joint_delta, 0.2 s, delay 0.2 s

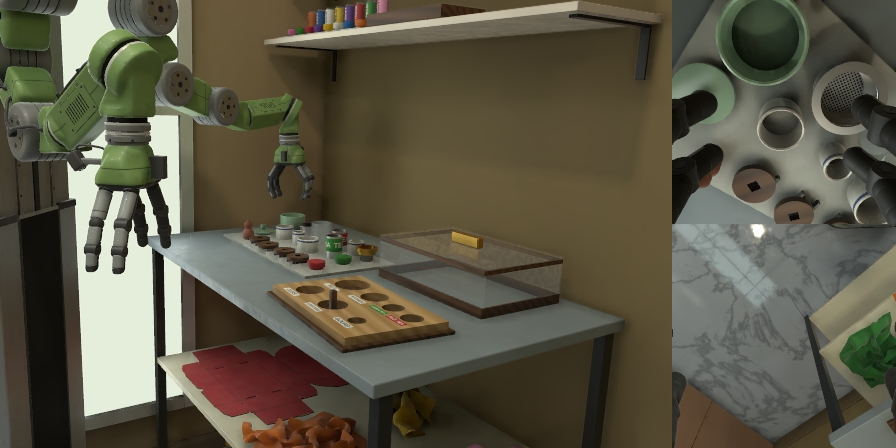R joints 36 -42 74 84 111 158 -15, 323 -372 210, 0 0 -100, 0 100 0, 126, tips 18 -74 147, 18 74 147, -18 74 147, -18 -74 147. L joints 66 20 41 34 144 113 -115, 311 691 138, 4 4 -100, 98 -21 3, 79, tips 18 47 147, 18 -47 147, -18 -47 147, -18 47 147. Torso joints 838. Base. Camera 737 -1198 429, -15 97 -19, 99 16 3

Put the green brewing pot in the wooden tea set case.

R501502499498500499500500 L545639353434557382563501i500500500m500500500r500500500 B500500500
